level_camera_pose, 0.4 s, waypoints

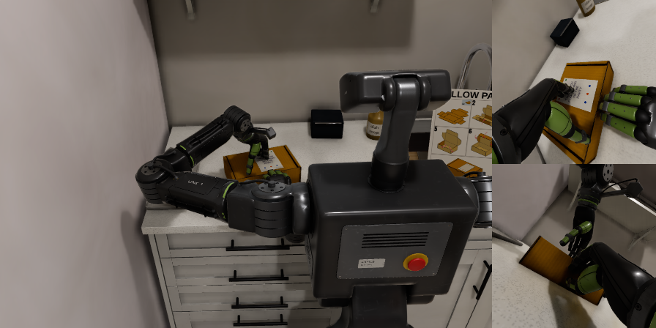R 35 793 1034, -22 50 84, -13 -86 49, 14, tips 15 32 125, 21 61 125, 4 61 125, -13 62 122, -27 64 109. L 7 746 1091, -4 100 -5, -50 -7 -87, 96, tips 15 10 123, 21 -102 125, 3 -108 125, -13 -105 122, -27 -102 104. Base. Camera 1744, -2 56 82, 100 4 0
R509698509478550584487414549014t500500500i500500500m500500500r500500500l500500500 L502686523496600495450493413096t500500500i500500500m500500500r500500500l500500500 B500500500

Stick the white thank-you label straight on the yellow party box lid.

R509698509478550583487414549015i500502501m500500501 L504688513495600493450491414096i500498499m502508502l500499499
